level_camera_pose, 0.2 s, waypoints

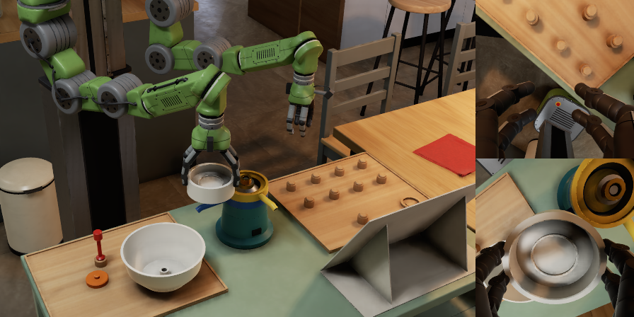R -50 908 1372, -1 100 0, 100 1 -2, 108, tips 19 -63 148, 18 61 148, -18 62 148, -18 -62 149. L 204 962 1733, 0 100 0, -34 0 -94, 46, tips 18 31 147, 18 -31 147, -18 -30 146, -18 30 146. Base. Camera 1144, 1 53 85, 100 -2 0
R488727593499600500600501498108t500500500i500500500m500500500r500500500 L551740683500600500466500406046t500500500i500500500m500500500r500500500 B500500500

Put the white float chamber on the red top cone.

R497725602500600500600500498093t500516502i500476502m500475503r500525502 L551741683500600500466500406046
